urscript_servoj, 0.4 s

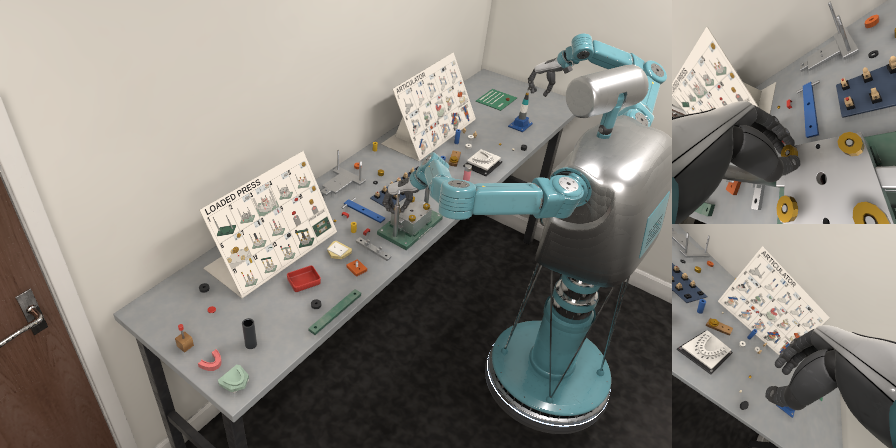R joints 133 81 -94 124 86 -85 43, 431 -350 297, 0 0 -100, 100 0 0, 29, tips 15 25 124, 23 69 125, 7 69 125. L joints 110 55 -115 107 53 -71 93, 553 323 88, 0 0 -100, -87 -50 0, 14, tips 17 -34 123, 24 -62 124, 5 -63 125. Torso joints 288. Base. Camera -367 1674 1388, 51 -57 -64, -75 -66 0
servoj([2.3249, 1.4122, -1.6448, 2.1598, 1.5069, -1.4828, 0.7496]) # right
rq_move(178) # right
set_thumb([0.015, 0.025, 0.124]) # right
set_index([0.023, 0.069, 0.125]) # right
set_middle([0.007, 0.069, 0.125]) # right
servoj([1.9117, 0.9556, -2.0085, 1.8685, 0.9270, -1.2397, 1.6175]) # left
rq_move(218) # left
set_thumb([0.017, -0.034, 0.123]) # left
set_index([0.024, -0.062, 0.124]) # left
set_middle([0.005, -0.063, 0.125]) # left
set_torso([0.288])
set_base([0.000, 0.000, 0.0000])

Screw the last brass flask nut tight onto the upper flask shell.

servoj([2.3281, 1.4106, -1.6423, 2.1568, 1.5099, -1.4868, 0.7476]) # right
servoj([1.9571, 1.0969, -2.0520, 1.8530, 1.0602, -0.8451, 0.9742]) # left
rq_move(251) # left
set_thumb([0.018, -0.033, 0.123]) # left
set_index([0.024, -0.063, 0.124]) # left
set_torso([0.287])
